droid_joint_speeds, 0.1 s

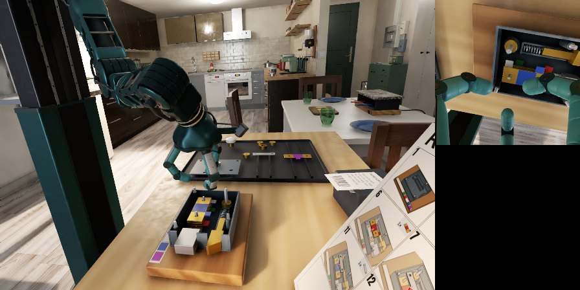R joints 35 36 60 44 -113 82, 488 -193 899, -5 11 -99, -24 -97 -9, 45, tips 0 -30 136, 27 15 136, -27 15 136. Torso joints 747. Base. Camera 698 -647 1154, -32 89 -33, 95 32 -7

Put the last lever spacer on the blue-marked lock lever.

[-0.13, 0.18, -0.26, -0.11, 0.07, -0.26, 0.70, 0.000, 0.000, 0.000, 0.000, 0.000, 0.000, 0.000, 0.000, 0.000, 0.001, 0.000, 0.000, 0.00]
